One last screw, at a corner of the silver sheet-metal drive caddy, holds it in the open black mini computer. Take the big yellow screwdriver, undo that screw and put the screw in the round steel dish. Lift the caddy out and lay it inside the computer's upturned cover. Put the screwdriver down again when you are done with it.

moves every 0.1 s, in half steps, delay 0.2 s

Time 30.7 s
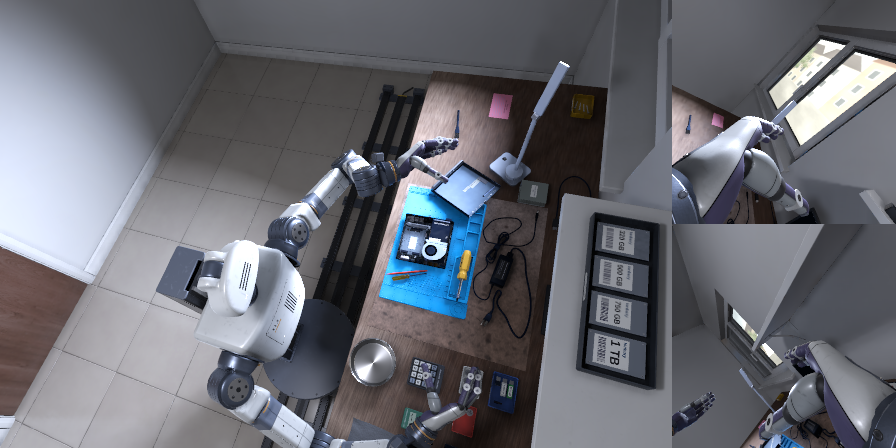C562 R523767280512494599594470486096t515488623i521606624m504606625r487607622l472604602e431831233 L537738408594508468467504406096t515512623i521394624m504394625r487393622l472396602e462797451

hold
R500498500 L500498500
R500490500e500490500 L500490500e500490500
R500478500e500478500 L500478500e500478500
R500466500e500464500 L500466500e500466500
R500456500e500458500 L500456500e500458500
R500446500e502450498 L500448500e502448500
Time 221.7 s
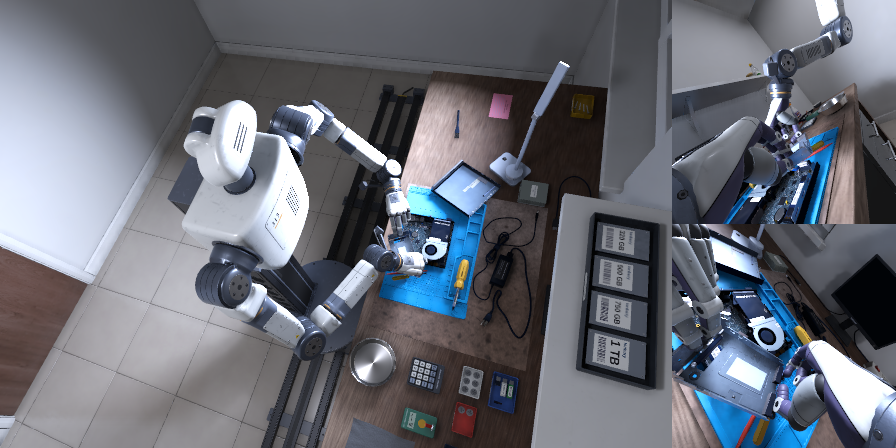C562 R509844372500600500599500514003t517535606i518562608m506544569r490540561l478539555e428792307 L499837404509573432490569572000t515457623i523447625m506448625r490457556l478458551e438775490

hold
Rt500498500i500499500m500500502r500500502l501500502
Rm500500503r500500503
Rm500499503r500501503 Lt504464478i495524486m497526479
Rm500500502r500500502l500500502
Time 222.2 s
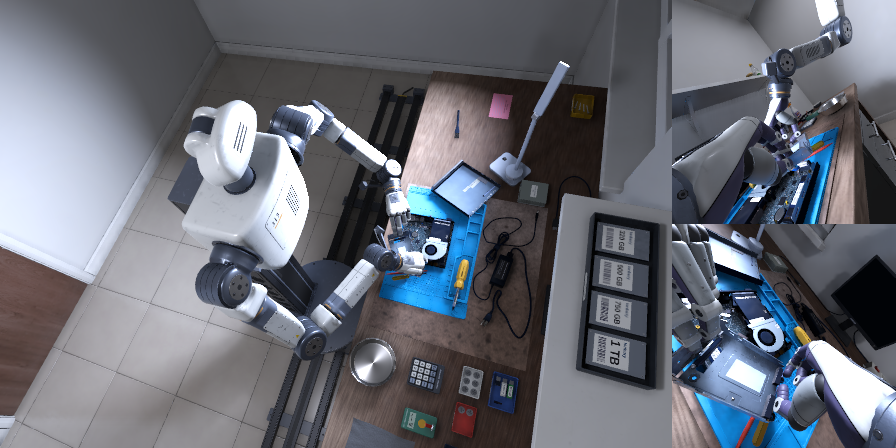C562 R509844373500600500599500514003t517535606i518562608m506544570r490540562l478539556e429792307 L499837404509573432490569572000t515457623i523447625m506448625r490457556l478458551e438775490

R500500502m500500502r500500502
R504500503l500500502
hold
hold
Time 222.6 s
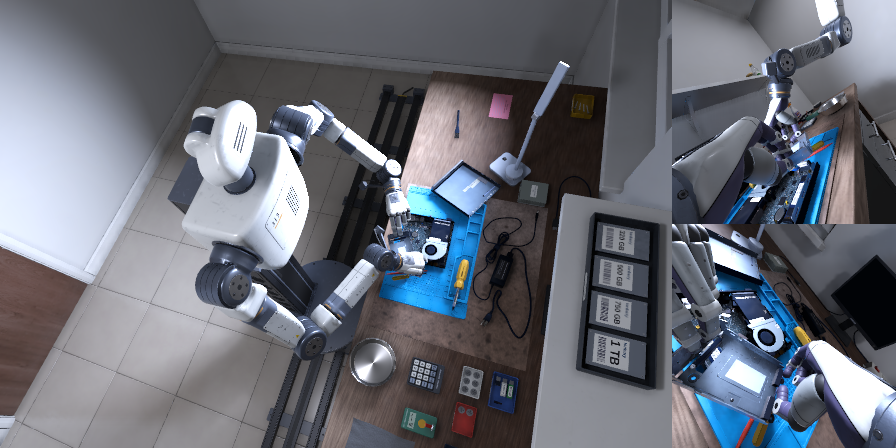C562 R509844373500600500599500514004t517533606i518561608m507543573r490540565l479539558e429792307 L499837404509573432490569572000t515457623i523447625m506448625r490457556l478458551e438775490

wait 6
Rt500504500i500495500
Rt500505500
Ri500495500
Ri501495500
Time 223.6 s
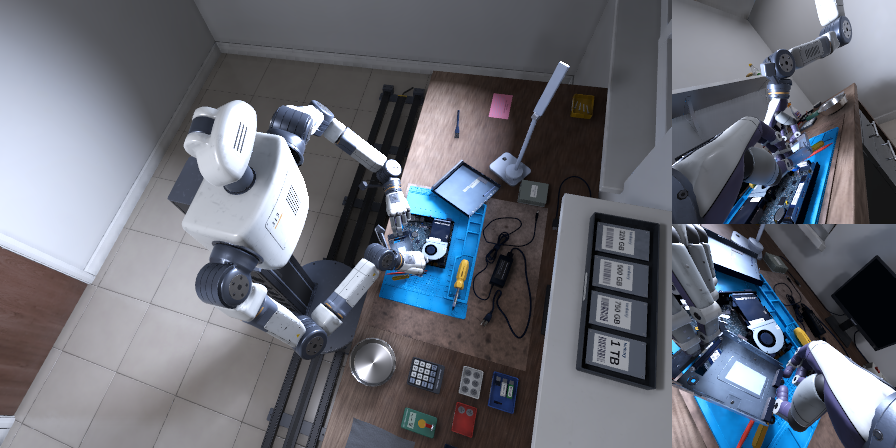C562 R509844373500600500599500514003t517534606i518560608m507543574r490540566l479539560e429792307 L499837404509573432490569572000t515457623i523447625m506448625r490457556l478458551e438775490

Ri501495500
Rt501501500i501495499
Rt501499499i500499498
Rt501502498i501497497m500500498r500500498l500500498
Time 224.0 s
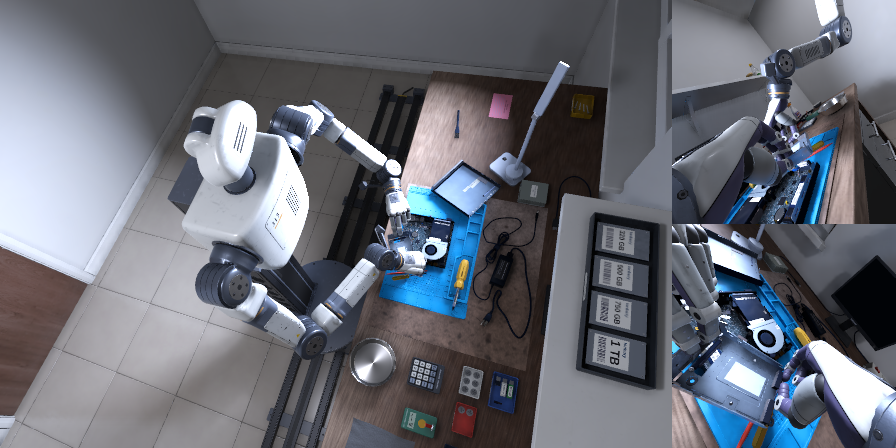C562 R509844373500600500599500514000t517537607i519554609m507543574r490540566l479539560e429792307 L499837404509573432490569572000t515457623i523447625m506448625r490457556l478458551e438775490

Rt500502498i500498498m500500497r500500497
R500500502t500502499i500498499m500500497l501500497
Rm500500497r500500497
Rm500500497l500501498
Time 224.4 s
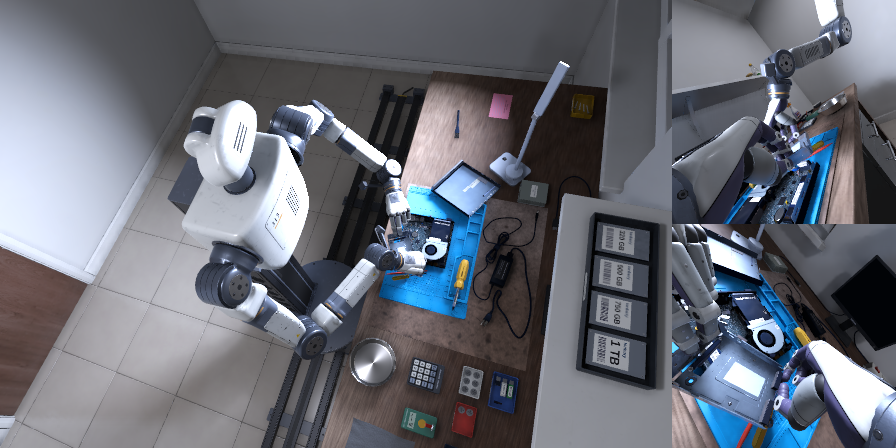C562 R509844373500600500599500514000t518537606i519554608m507543572r490540564l478539558e429792307 L499837404509573432490569572000t515457623i523447625m506448625r490457556l478458551e438775490

Rr500501498
hold
R500500500
R502500500
hold
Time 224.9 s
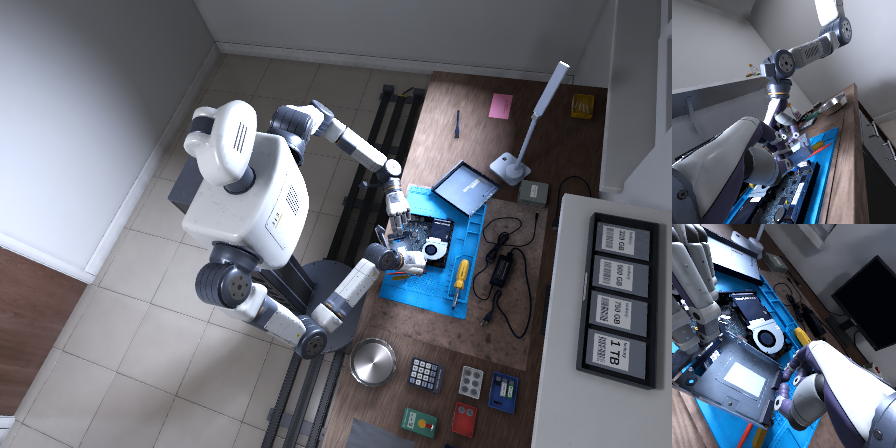C562 R510844373500600500599500514000t517537606i519554608m507544568r490541561l478540555e429792307 L499837404509573432490569572000t515457623i523447625m506448625r490457556l478458551e438775490

R502498502
hold
R500494500
R500492500
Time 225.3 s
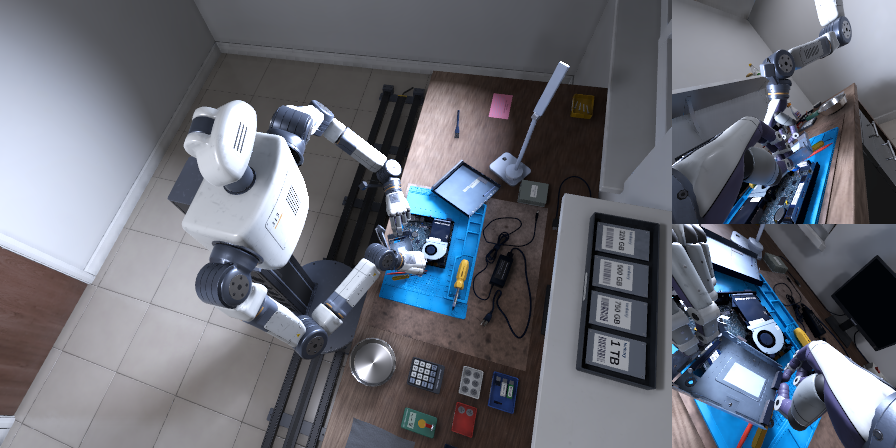C562 R510843373500600500599500514000t517537606i519554608m507543568r490541561l478540555e429792308 L499837404509573432490569572000t515457623i523447625m506448625r490457556l478458551e438775490

R500490500
R500490500
R500490500
R500492500
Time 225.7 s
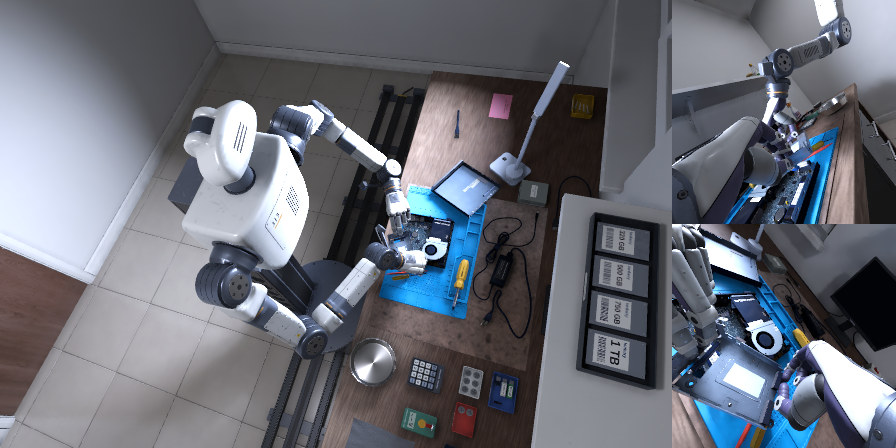C562 R510842373500600500599500514000t517537606i519554608m507543568r490541561l478540555e430792307 L499837404509573432490569572000t515457623i523447625m506448625r490457556l478458551e438775490

hold
hold
hold
R498484496
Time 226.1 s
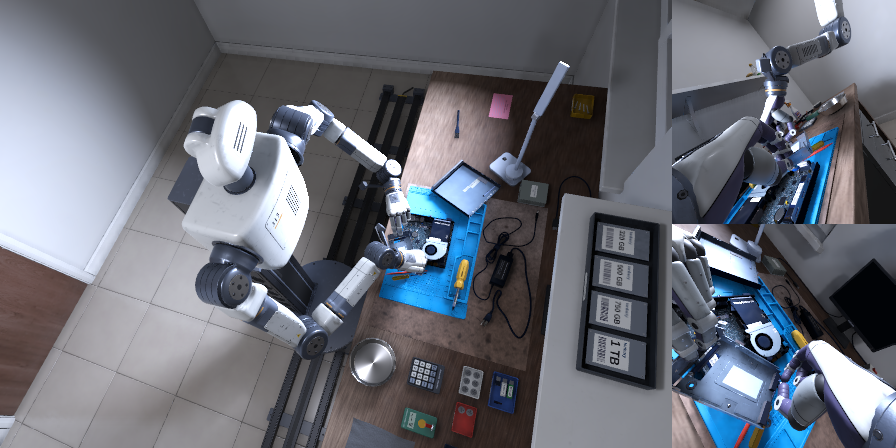C562 R510841373500600500599500514000t517537606i519553607m507543568r490541561l478540555e430792307 L499837404509573432490569572000t515457623i523447625m506448625r490457556l478458551e438775490

R495468489500502500500
R486458470499506496500e488498469
R478460450499510492500e472500455
R467470434498514488500e453502449
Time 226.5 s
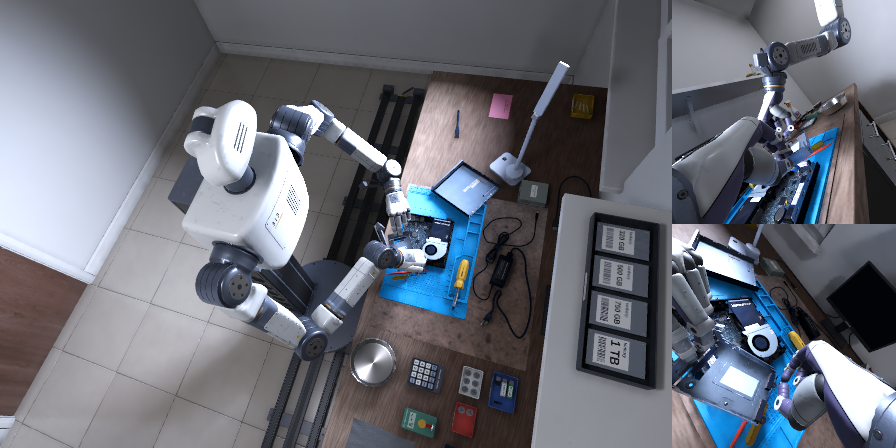C562 R509836371501600500599499512000t517537606i519553607m507543568r490541561l478540555e429791305 L499837404509573432490569572000t515457623i523447625m506448625r490457556l478458551e438775490

R462482426498518486500e437502449
R460492424498520484500e431500452
R460498424496520484500i501497499l500500499e430498454
R460498424496520484500t501502499m500501499r499501499e428494457
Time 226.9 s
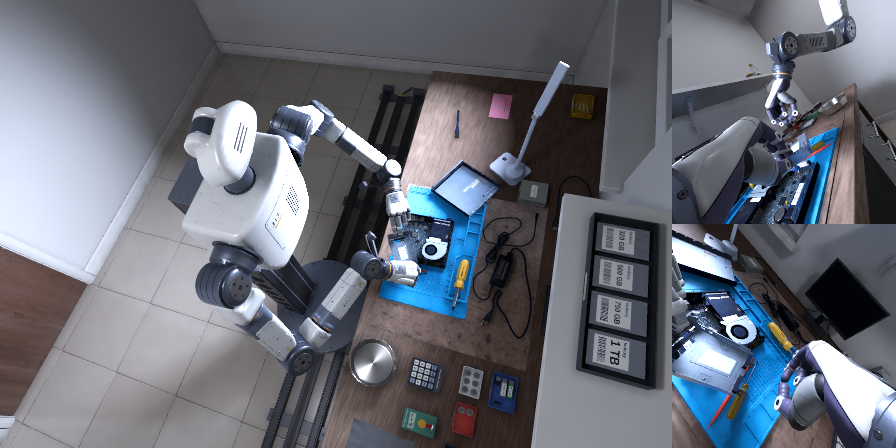C562 R502831357510599499599490501000t517537606i519553607m507543568r490541561l478540555e418792294 L499837404509573432490569572000t515457623i523447625m506448625r490457556l478458551e438775490

R460498424498520484500t501503499i501496499m500501498r499501498l500500498e428490457
R458498425498520484500
R458500425498520484500i500497499
R460498424498520484500t500502499l501500500
